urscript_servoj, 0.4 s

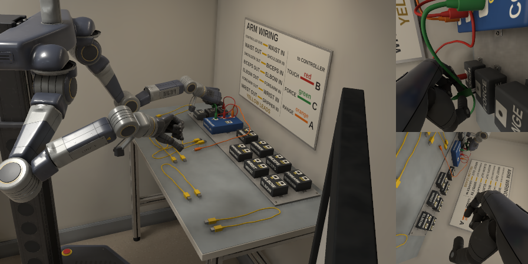R joints 96 58 -84 122 91 -51 -97, 460 -237 1053, 85 0 -53, 0 100 0, 23, tips 16 20 106, 16 74 107, 7 43 74, -10 40 66, -22 39 60. L joints 31 37 -3 57 -8 -35 -52, 621 566 863, 13 75 -64, -98 17 0, 0, tips 17 -36 106, 19 -57 109, 7 -45 62, -10 -43 56, -22 -42 50. Torso joints 601. Base. Camera 434 -1372 1637, 5 90 -43, 100 -4 3
servoj([1.6692, 1.0045, -1.4581, 2.1234, 1.5822, -0.8893, -1.6865]) # right
rq_move(193) # right
set_thumb([0.016, 0.020, 0.106]) # right
set_index([0.016, 0.074, 0.107]) # right
set_middle([0.007, 0.043, 0.074]) # right
set_ring([-0.010, 0.040, 0.066]) # right
set_little([-0.022, 0.039, 0.060]) # right
servoj([0.5436, 0.6442, -0.0448, 0.9920, -0.1405, -0.6129, -0.9077]) # left
rq_move(254) # left
set_thumb([0.017, -0.036, 0.106]) # left
set_index([0.019, -0.057, 0.109]) # left
set_middle([0.007, -0.045, 0.062]) # left
set_ring([-0.010, -0.043, 0.056]) # left
set_little([-0.022, -0.042, 0.050]) # left
set_torso([0.601])
set_base([0.000, 0.000, 0.0000])

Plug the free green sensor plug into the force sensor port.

servoj([1.6668, 1.0046, -1.4579, 2.1210, 1.5821, -0.8888, -1.6865]) # right
rq_move(192) # right
set_index([0.016, 0.074, 0.108]) # right
servoj([0.5275, 0.6210, -0.0428, 1.0127, -0.1641, -0.6136, -0.8836]) # left
rq_move(255) # left
set_thumb([0.020, -0.054, 0.095]) # left
set_index([0.022, -0.037, 0.095]) # left
set_ring([-0.010, -0.043, 0.055]) # left
set_little([-0.021, -0.041, 0.051]) # left
set_base([0.000, 0.000, 0.0001])
